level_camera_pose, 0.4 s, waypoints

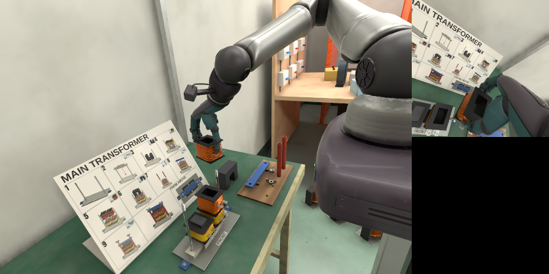R -29 273 560, 3 100 -3, -64 4 76, 62, tips 15 5 125, 23 82 126, 6 82 126, -10 43 56, -22 42 51. Base. Camera 539, -5 42 91, 99 12 0
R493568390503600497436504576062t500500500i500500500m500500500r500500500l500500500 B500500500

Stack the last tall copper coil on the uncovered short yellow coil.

R482574365500600499419500558048t501524498i499487498m500487497r500499500
